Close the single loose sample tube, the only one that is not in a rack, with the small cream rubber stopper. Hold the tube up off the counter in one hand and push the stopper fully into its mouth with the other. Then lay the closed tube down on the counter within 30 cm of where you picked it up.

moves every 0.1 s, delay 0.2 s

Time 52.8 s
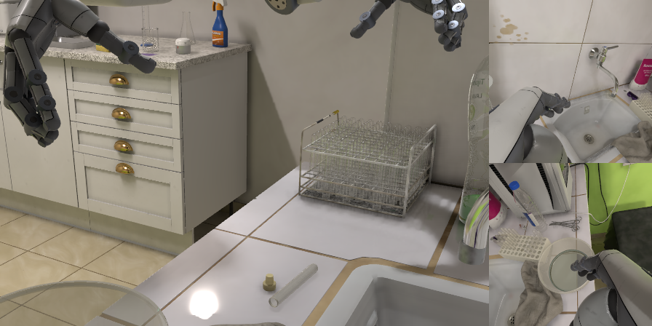C519 R467526380568567471438533429096t515488623i521606624m504606625r487607622l472604602e388503433 L552517434453565440426509567096t515512623i521394624m504394625r487393622l472396602e523508535

hold
R500503500 L500503500
R500509500e500509500 L500509500e500509500
R500518500e500518500 L500518500e500518500
R500524500e500523501 L500524500e499523500
R500525500e500522502 L500525500e499522500
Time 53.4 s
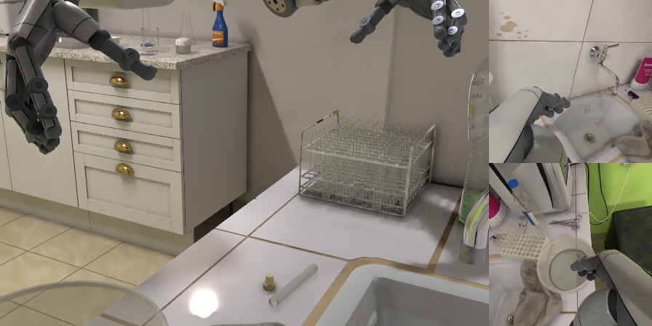C519 R467529380568567471438533429096t515488623i521606624m504606625r487607622l472604602e388504434 L552520434453565440426509567096t515512623i521394624m504394625r487393622l472396602e523509535

R500523500e500521501 L500523500e500521500
R500520500e500520500 L500520500e500520500
R500518500e500520499 L500518500e501520500
R500513500e500518497 L500512500e502518500
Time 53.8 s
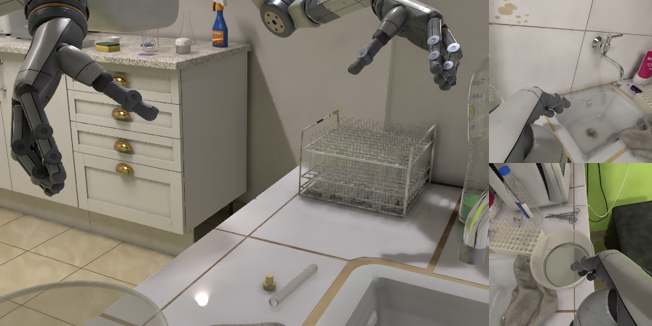C519 R467539380568567471438533429096t515488623i521606624m504606625r487607622l472604602e388514434 L552530434453565440426509567096t515512623i521394624m504394625r487393622l472396602e523519535

L500504500
L500500500
R500499500
hold
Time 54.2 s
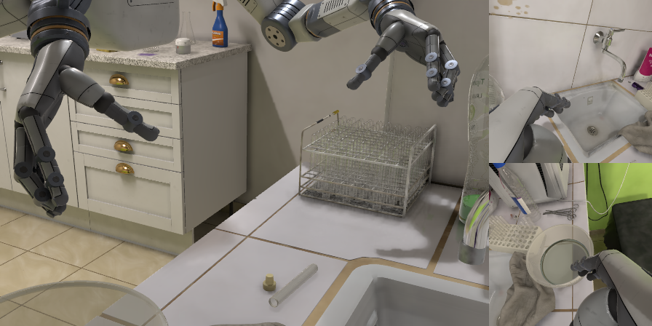C519 R467543380568567471438533429096t515488623i521606624m504606625r487607622l472604602e388521433 L552534434453565440426509567096t515512623i521394624m504394625r487393622l472396602e523526535

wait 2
Li498500500m500513500r500505501
Li496500500m500539491r500528499l501515506
Li495500500m501556468r501560478l505546502
Lm502545454r502557452l507562477
